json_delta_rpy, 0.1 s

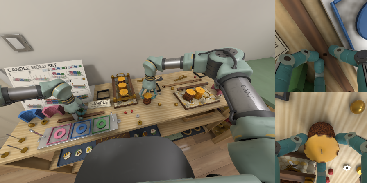R 540 -105 68, 0 1 -100, -99 12 0, 57, tips 0 -35 146, 31 18 146, -32 19 146. L 443 341 14, 0 0 -100, -98 -19 0, 15, tips 0 23 146, 7 -9 143, -8 -9 142. Base. Head -4 45. Camera 107 -5 549, 70 -5 -71, -6 -100 0

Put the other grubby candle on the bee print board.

{"right": {"position": {"x": -0.8, "y": -0.9, "z": 9.8}, "grip": 0.29}, "left": {"position": {"x": 0.3, "y": 0.1, "z": 4.8}, "grip": 0.00}}
